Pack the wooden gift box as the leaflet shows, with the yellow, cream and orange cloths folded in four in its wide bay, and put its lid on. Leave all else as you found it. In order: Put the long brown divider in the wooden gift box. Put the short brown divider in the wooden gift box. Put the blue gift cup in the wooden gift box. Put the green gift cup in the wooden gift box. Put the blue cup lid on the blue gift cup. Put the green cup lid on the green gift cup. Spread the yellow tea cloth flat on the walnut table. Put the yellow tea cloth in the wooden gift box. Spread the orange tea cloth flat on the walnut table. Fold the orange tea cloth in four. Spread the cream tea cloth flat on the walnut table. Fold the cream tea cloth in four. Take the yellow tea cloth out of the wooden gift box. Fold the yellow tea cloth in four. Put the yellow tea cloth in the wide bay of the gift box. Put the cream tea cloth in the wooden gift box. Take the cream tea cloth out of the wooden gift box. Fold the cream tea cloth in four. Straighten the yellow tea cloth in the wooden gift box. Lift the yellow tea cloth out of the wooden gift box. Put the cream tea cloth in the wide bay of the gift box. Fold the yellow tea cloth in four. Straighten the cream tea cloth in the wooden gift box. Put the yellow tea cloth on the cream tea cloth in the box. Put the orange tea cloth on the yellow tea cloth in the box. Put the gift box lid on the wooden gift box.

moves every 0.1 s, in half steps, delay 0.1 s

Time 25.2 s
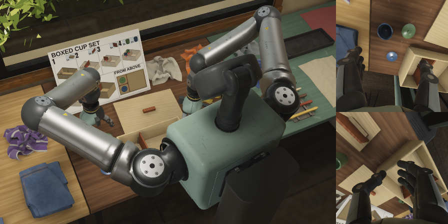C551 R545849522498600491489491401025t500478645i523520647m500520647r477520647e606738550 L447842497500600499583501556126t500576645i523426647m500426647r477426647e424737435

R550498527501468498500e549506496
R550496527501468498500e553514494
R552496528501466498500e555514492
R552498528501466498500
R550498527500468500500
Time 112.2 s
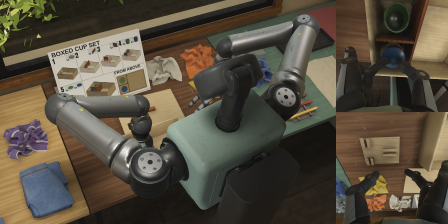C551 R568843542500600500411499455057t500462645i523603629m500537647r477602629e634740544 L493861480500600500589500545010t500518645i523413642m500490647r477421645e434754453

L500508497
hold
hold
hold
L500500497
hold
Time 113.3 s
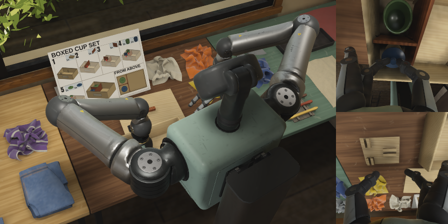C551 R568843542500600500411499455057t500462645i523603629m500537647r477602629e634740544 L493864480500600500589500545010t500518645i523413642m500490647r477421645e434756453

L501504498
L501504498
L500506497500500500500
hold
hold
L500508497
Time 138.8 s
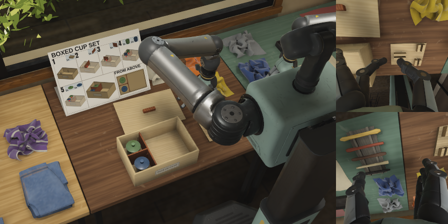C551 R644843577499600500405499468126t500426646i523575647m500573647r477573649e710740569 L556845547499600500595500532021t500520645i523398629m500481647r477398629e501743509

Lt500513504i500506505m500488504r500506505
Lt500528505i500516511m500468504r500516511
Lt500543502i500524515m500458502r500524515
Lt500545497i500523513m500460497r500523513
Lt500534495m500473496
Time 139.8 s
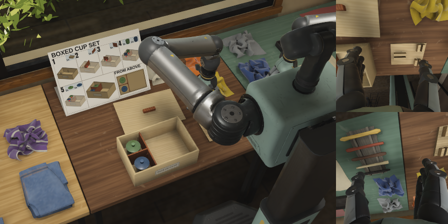C551 R644843577499600500405499467126t500425645i523574647m500573647r477574649e710740569 L556845547499600500595500532126t500575645i523426646m500427647r477426647e501743509

R490502500500492500500t500509500i500491500m500491500r500490498 L500502503500490500500t500491500i500509500m500509500r500509500
R485502503500486500500t500510500i500490500m500490500r500492498 L499504504500484500500t500490500i500510500m500510500r500510500
R481502505500480500500t500510499i500490500m500490499r500493499 L499504507500478500500t500490499i500511500m500511500r500510500
R476504504500476500500t500508499i500489499m500490499r500492499 L499504512501472498500t500492499i500511500m500511500r500511500
R475506506501474498500t500506499i500489499m500490499r500490499 L499506512501468498500t500494500i500511500m500511500r500511500
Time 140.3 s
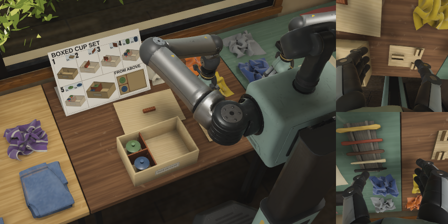C551 R640845578500600499411499454101t500439645i523558647m500558647r477559647e705740572 L556846550500600500587500549101t500561645i523442647m500443647r477442647e502745510

R472506506503474500500t500506500i500489500m500490500r500489500 L497508510500468500500t500494500i500511500m500511500r500511500
R471506508502474501500t500507500i500489500m500490500r500489500 L499508512500468500500t500493500i500512500m500511500r500511500
R474506507500474500500t500508500i500489500m500489500r500489500 L500506513500468500500t500492500i500512500m500511500r500511500
R475506506500474500500t500509500i500488500m500488500r500488500 L499506512500468500500t500491500i500512500m500512500r500512500
R475506506500472500500t500509500i500488500m500488500r500488500 L499508512500468500500t500491500i500512500m500512500r500512500
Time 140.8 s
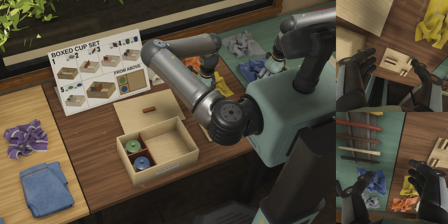C551 R633847581500600500426500433077t500447645i523542646m500542647r477543646e697740576 L556848554500600500568500573076t500553645i523459647m500459647r477458647e503748511

R474506507500472500500t500509500i500488500m500488500r500488500e467494512 L499508512502468501500t500490500i500512500m500512500r500512500
R472504506500474500500t500510500i500488500m500488500r500488500 L499506512502470501500t500490500i500512500m500512500r500512500
R474504507502474501500t500510500i500489500m500488500r500488500 L500506510501470498500t500490500i500510500m500507500r500511500
R474506507502474501500t500510500i500495500m500495500r500495500 L500508510501468498500t500490500i500505500m500506500r500505500
R474506507500474500500t500510500i500496500m500495500r500495500 L499508512500468500500t500490500i500504500m500504500r500504500
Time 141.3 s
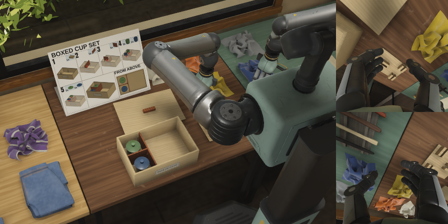C551 R627849584500600500444500417050t500459645i523527646m500527647r477528647e691740578 L556851557500600500546500589051t500541645i523473647m500472647r477473647e505751513

R472506506500474500500t500511500m500498500 L500506513500468500500t500489500r500502500e511508511
R474506507500472500500t500512500 L500506513500468500500t500488500e513496513
R475506506500472500500t500503499i500497500m500497500r500498500 L499506512500468500500t500497499i500502500m500503500r500503500e513488513
R475504506502474501500t500501500i500499500m500499500r500499500 L499506512500468500500t500498499i500501500m500501500r500501500
R475506506503474500500t500502500 L500506510500468500500t500497500i500499500
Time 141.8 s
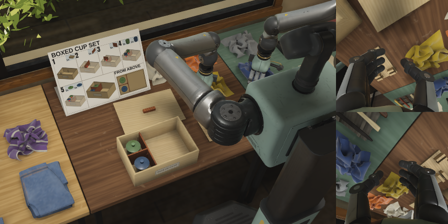C551 R619851587500600499469499405035t500470645i523523646m500523647r477524646e681740580 L556853562499600500513500599035t500530645i523477647m500477647r477477647e508751515

R474506507501474498500t500503500 L500508510501468498500t500496500i500499500m500499500
R472506506500474500500t500506499i500498500m500498500r500498500e461498505 L499508512501468498500
R472506506500474500500t500502500i500501500m500501500r500500501 L499508512500468500500
R474504507500472500500t500502500r500501500 L500506513500468500500
R475506509500472500500r500501500 L500506513500468500500
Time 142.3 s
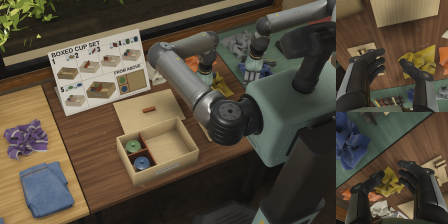C551 R612853589500600500492500400031t500474645i523523646m500523647r477523647e674740581 L556855565500600500485500599032t500526645i523476647m500476647r477477647e509754516

R474506507502474501500 L499506512500468500500
R474506507502474501500 L499508512502468501500
R472508506500474500500 L500508513502468501500
R471516508500474500500 L501506511500468500500
R467528510500474500500 L500506510501468498500
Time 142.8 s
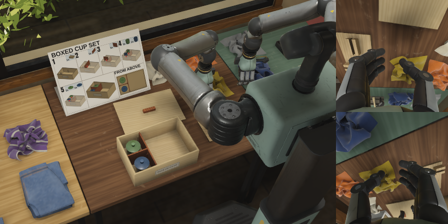C551 R604856592500600500520500402032t500474645i523524646m500524647r477524647e663741582 L556858570500600500453500588032t500526645i523476647m500476647r477476647e512759518

R464536510500476500500 L499506512501470498500
R463540512502478501500 L499506512500472500500
R466540511502480501500 L499506507500476500500
R470536509502484501500 L501504506500480500500
R478528505502488501500e472536496 L501502506500486500500e509506505
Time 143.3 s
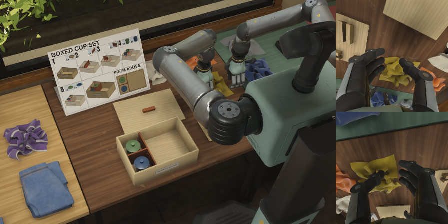C551 R594867596500600500539500408032t500474645i523524646m500524647r477524647e651749581 L556860573500600500433500574032t500526645i523476647m500476647r477476647e514762518

R485520503500492500500e481534498 L500500503500490500500
R490512503500494500500e481518498 L500500500502492501500
R496504499e488508499
R500500497e496506499
hold
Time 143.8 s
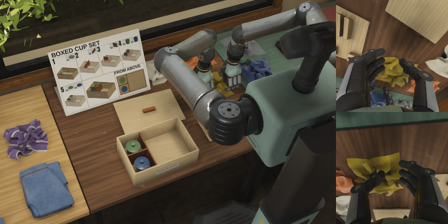C551 R592870597500600500544500410032t500474645i523524646m500524647r477524647e649753581 L556860573500600500428500570032t500526645i523476647m500476647r477476647e515762519

L501498498
hold
hold
L501498498
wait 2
R503504500
R503510502
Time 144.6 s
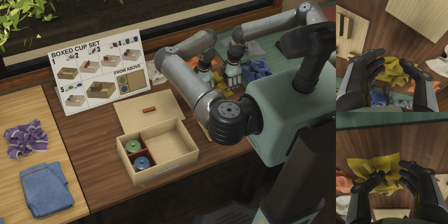C551 R592871597500600500544500410032t500474645i523524646m500524647r477524647e649753581 L556860574500600500428500570032t500526645i523476647m500476647r477476647e515762519

R505518504
R505522504
R505524504
R504524501
R503522500
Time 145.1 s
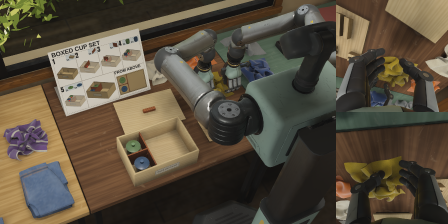C551 R593877598500600500544500410032t500474645i523524646m500524647r477524647e648757580 L556860574500600500428500570032t500526645i523476647m500476647r477476647e515762519

R502518501
R501516498
R501514498
R501508498
R500504497
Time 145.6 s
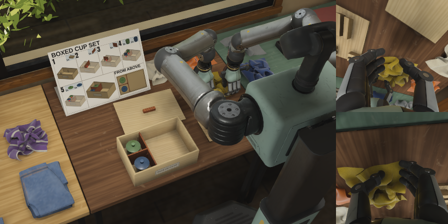C551 R594882599500600500544500410032t500474645i523524646m500524647r477524647e647761580 L556860574500600500428500570032t500526645i523476647m500476647r477476647e515762519

R500502497
hold
hold
R501502498
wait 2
Rt500495500i500503500m500504500r500504500 L501498498
Rt500491500i500508500m500508500r500508500
Rt500486500i500513500m500513500r500513500
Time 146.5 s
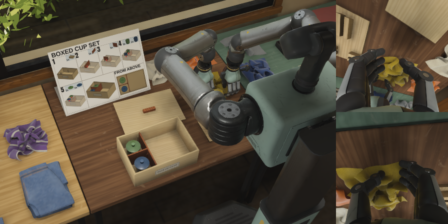C551 R594882599500600500544500410034t500474645i523525646m500525646r477525647e647761580 L556860574500600500429500570032t500526645i523476647m500476647r477476647e515762519

Rt500482500i500517500m500517500r500517500
Rt500480499i500519499m500520499r500520499
Rt500479498i500520498m500521498r500521498
Rt500488499i500517498m500518498r500518498
Rt500498500i500512499
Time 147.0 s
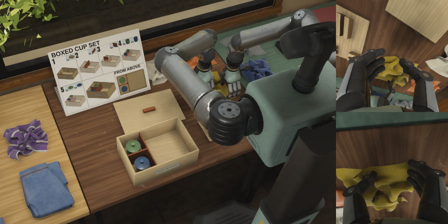C551 R594883599500600500544500410081t500450644i523549645m500549645r477549646e647761580 L556860574500600500428500570032t500526645i523476647m500476647r477476647e515762519

Rt500503501i500498501m500499501r500498501
Rt500507501i500494502m500494502
Rt500509501i500490502m500491502r500491502
Rt500502501i500496501m500496501r500496501
Rt500499500i500496500m500495500r500495500
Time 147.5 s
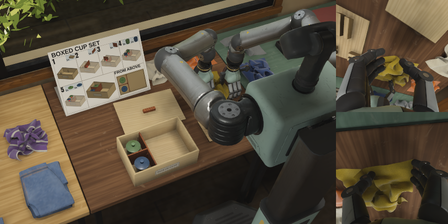C551 R594883599500600500544500410078t500454645i523549647m500550647r477550646e647761580 L556860574500600500428500570032t500526645i523476647m500476647r477476647e515762519

Rr500497500
Rt500495500i500499500m500499500r500499500
Rt500501500i500497500m500498500r500497500
Rt500506500i500495500m500496500r500495500
Rt500509500i500493500m500494500r500494500
Rr500495500
Rt500506500i500495500m500495500r500496500
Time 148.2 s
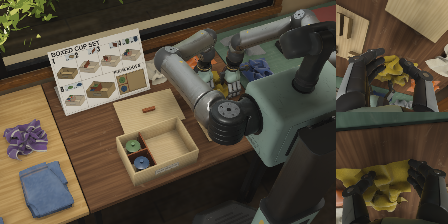C551 R594883599500600500544500410070t500456645i523543646m500543646r477543646e647761580 L556860574500600500428500570032t500526645i523476647m500476647r477476647e515762519

Ri500496500m500496500r500496500
hold
Ri500497500m500497500r500497500
hold
Rt500501500
Ri500498500
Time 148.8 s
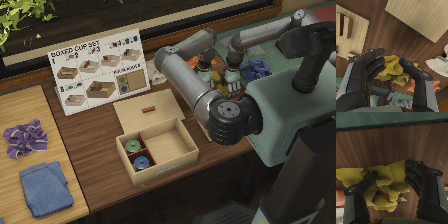C551 R594883599500600500544500410061t500459645i523538646m500538646r477538646e647761580 L556860574500600500428500570032t500526645i523476647m500476647r477476647e515762519

Rr500499500
R501496498
R501490498
R500480497
R500470497t500497500i500504500m500504500r500504500
R500472497t500494500i500508500m500507500r500508500
Rt500493500i500509500m500508500r500508500
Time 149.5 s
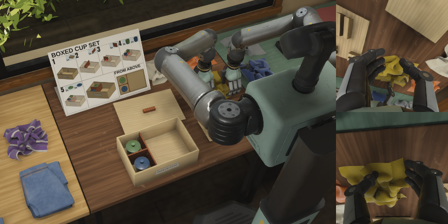C551 R594878599500600500544500410065t500458645i523540646m500540646r477540647e648758580 L556860574500600500428500570032t500526645i523476647m500476647r477476647e515762519

Rr500506500
R501498498
hold
Rt500504500i500496500m500496500r500496500
R500498497502500501500t500508500i500492500m500492500r500492500
R500498497504500501500t500511500i500489500m500489500r500489500
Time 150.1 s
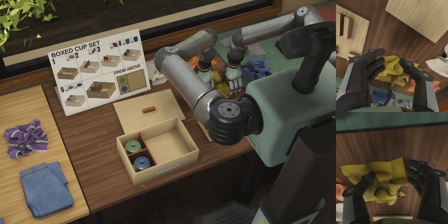C551 R594877599500600500544500410069t500456645i523543646m500542646r477543647e649758581 L556860574500600500428500570032t500526645i523476647m500476647r477476647e515762519

R501496498506500502500t500512500i500488500m500488500r500488500
R501496498505500504500t500512500i500488500m500488500r500488500
R501496498506500505500t500512500i500488500m500488500r500488500
R501496498508500503500t500512500i500489500m500489500r500489500e512508501
R500496497508500503500t500503500i500499500m500499500r500499500e512512501
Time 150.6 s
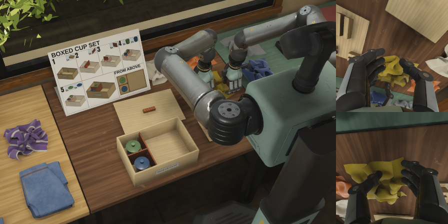C551 R594877599497600506544507410036t500472645i523526646m500525647r477526647e652757581 L556860574500600500428500570032t500526645i523476647m500476647r477476647e515762519

R502498497508502503500t500506498i500497499m500497499r500497499e514512501
R501498496508500503500t500502500i500498500m500498500r500498500
R501498498508500503500t500501500i500499500m500499500r500499500e510508500
R501498498508500503500t500503500i500499500m500499500r500499500e507510501
R501498498506500502500t500502500i500499500m500498500r500498500e510506500
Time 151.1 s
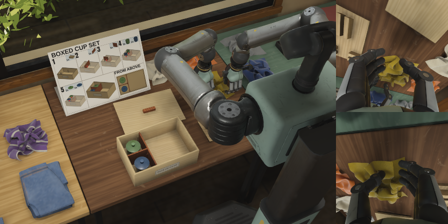C551 R594877599494599513543514411030t500475645i523523646m500523646r477523646e656759581 L556860574500600500428500570032t500526645i523476647m500476647r477476647e515762519

R500496497503500502500m500499500r500499500e500504500
R500496497503500502500t500504499i500497500m500497500r500497500
Rt500501500i500498500m500499500r500499500
R501500498503500500500t500502500i500499500r500499500
Rt500499500
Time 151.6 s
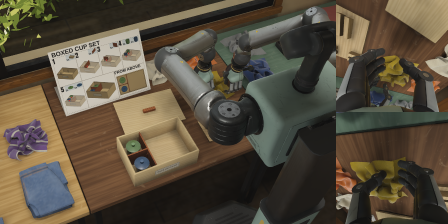C551 R594877599493598516543517411025t500478644i523521646m500521646r477521646e657759582 L556860574500600500428500570032t500526645i523476647m500476647r477476647e515762519

Rt500499500
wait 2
R501502498
R501506498
R500510497
R500512497
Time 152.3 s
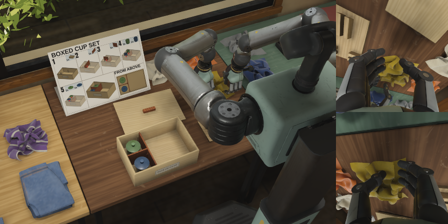C551 R594878599493598516543517411026t500477644i523521646m500521646r477521646e657760581 L556860574500600500428500570032t500526645i523476647m500476647r477476647e515762519

R500514497
R500514497
R503510492
R507504488
R508500486
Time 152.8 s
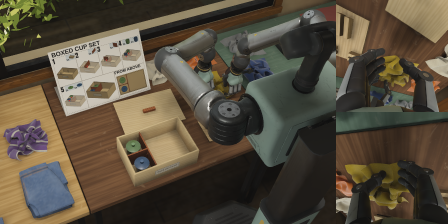C551 R594882598493598516543517411026t500477644i523521646m500521646r477521646e657762581 L556860574500600500428500570032t500526645i523476647m500476647r477476647e515762519

R510498485
R510498485
R510498485
R510498485
R510498485
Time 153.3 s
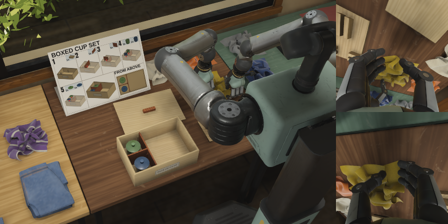C551 R597882595493598516543517411026t500477644i523521646m500521646r477521646e659762581 L556860574500600500428500570032t500526645i523476647m500476647r477476647e515762519

R508498486
R507498488
R505498491
R503498492
hold
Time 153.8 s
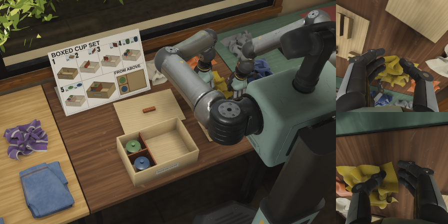C551 R599882592493598516543517411026t500477644i523521646m500521646r477521646e661762581 L556860574500600500428500570032t500526645i523476647m500476647r477476647e515762519

hold
hold
R498498499497500500500
R497498500496500499500
R497498500494500495500
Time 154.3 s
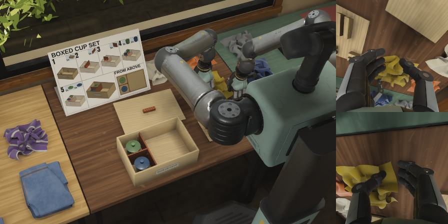C551 R599882592493599514543516411026t500477644i523521646m500521646r477521646e661762581 L556860574500600500428500570032t500526645i523476647m500476647r477476647e515762519

R496498502491500495500
R496496502489500494500
R497498500489500494500
R494498501491500495500
R496498502491500495500
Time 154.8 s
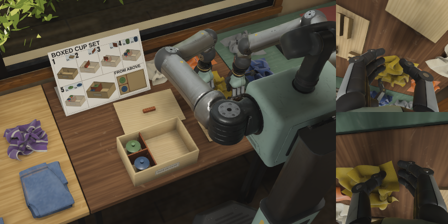C551 R598881593498600505543505410026t500477644i523521646m500521646r477521646e656763581 L556860574500600500428500570032t500526645i523476647m500476647r477476647e515762519

R497498500492500497500
R497502500494500498500
R498506499
R501506498
R501504498
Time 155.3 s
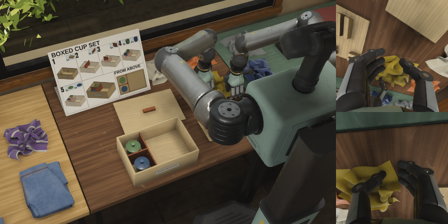C551 R597883593500600500544500410026t500478644i523521646m500521646r477521646e654764581 L556860574500600500428500570032t500526645i523476647m500476647r477476647e515762519

Rt500500501
Rt500499501
hold
Rt500500501i500499501m500499501r500499501
R501502498498500499500t500504500i500496500m500496500r500496500
Rr500495500
Rt500504500i500495500m500495500r500494500
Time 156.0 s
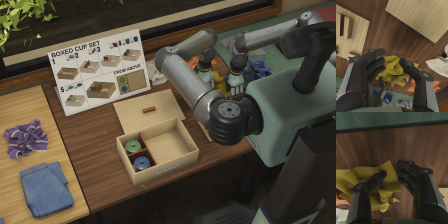C551 R597883593500600500544500410021t500480645i523519646m500519647r477519647e653764581 L556860574500600500428500570032t500526645i523476647m500476647r477476647e515762519

Rt500504500i500495500m500495500r500495500
Rm500495500r500495500
Rt500504501i500495500m500495500r500495500
Ri500495500m500495500r500495500
Rt500504501i500495500m500495500r500495500
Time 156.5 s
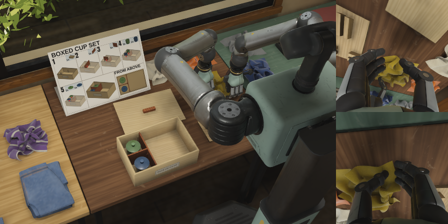C551 R597882593500600500544500410011t500484645i523513647m500513647r477512647e653764581 L556860574500600500428500570032t500526645i523476647m500476647r477476647e515762519

Rt500505500i500495500m500495500r500494500
Rt500505500i500495500m500495500r500494500
Rt500505500i500495500m500495500r500494500
Rt500505500i500495500m500494500r500494500
Rt500505500i500495500m500494500r500495500
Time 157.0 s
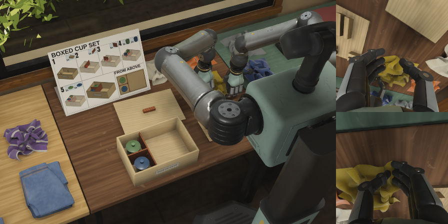C551 R597882593500600500544500410000t500490645i523506647m500506647r477504647e653764581 L556860574500600500428500570032t500526645i523476647m500476647r477476647e515762519

Rt500505500i500495500m500494499
Rt500505500i500496500
Rt500506500
hold
Rt500504498i500498499m500495498r500498499
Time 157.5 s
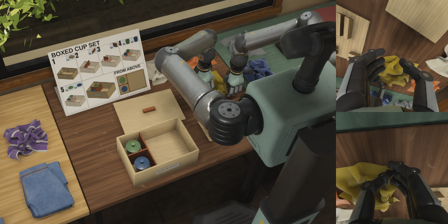C551 R597882593500600500544500410000t500493646i523501647m500505648r477501647e653764581 L556860574500600500428500570032t500526645i523476647m500476647r477476647e515762519

Rt500508496i500496498m500492497r500496498
Rt500509495i500496498m500490496
hold
Rr500498499
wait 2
R504500495
R505496494
R508490493
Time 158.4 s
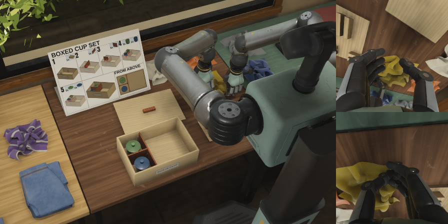C551 R597882593500600500544500410000t500494645i523497645m500506648r477497645e654763581 L556860574500600500428500570032t500526645i523476647m500476647r477476647e515762519

R509484495
R508480496
R507480495
R505480497
R508482496
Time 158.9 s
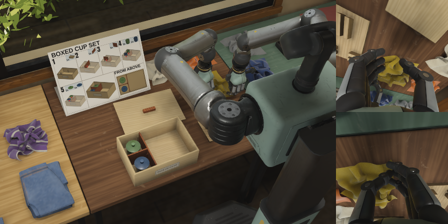C551 R599878592500600500544500410000t500494645i523497645m500506649r477496645e657760581 L556860574500600500428500570032t500526645i523476647m500476647r477476647e515762519

R508486496t500501500i500507502m500498498r500508502
R505490497
R502494497t500500499
Rt500501499
Ri500501500r500501500
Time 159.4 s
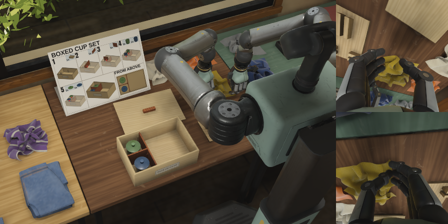C551 R600875592500600500544500410000t500493645i523503647m500508648r477504647e659759582 L556860574500600500428500570032t500526645i523476647m500476647r477476647e515762519

Rt500503499i500500499m500496498r500499499
hold
Rt500504498m500495498
Rt500503499m500496498
hold
Rt500503499i500499500
hold
hold
hold
Rt500502499
hold
hold
hold
hold
hold
hold
hold
hold
hold
Rm500496499
hold
hold
Rm500496498
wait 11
Rt500501499m500497499
hold
hold
Rt500502499r500499500
R498500499
R496502502m500496499
R493508505
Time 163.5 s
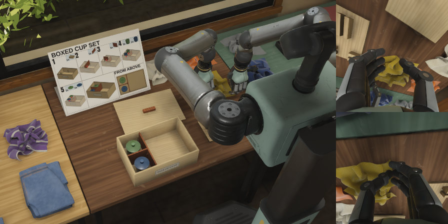C551 R600876592500600500543500410000t500493645i523502646m500508648r477502646e659759582 L556860574500600500428500570032t500526645i523476647m500476647r477476647e515762519

R489512507
R489514507m500496498
R489516507
R492516504
R496514502
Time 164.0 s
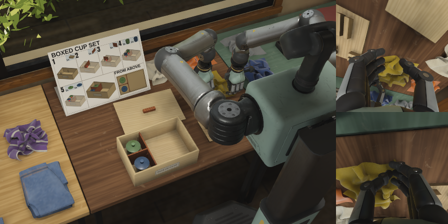C551 R597880595500600500544500410000t500493645i523502646m500507648r477502646e654763581 L556860574500600500428500570032t500526645i523476647m500476647r477476647e515762519

R500512500t500503499i500496500m500492499r500496500
R501508498t500506497i500495499m500491498r500495499
R500504497t500508497i500494499m500490497r500494499
hold
hold
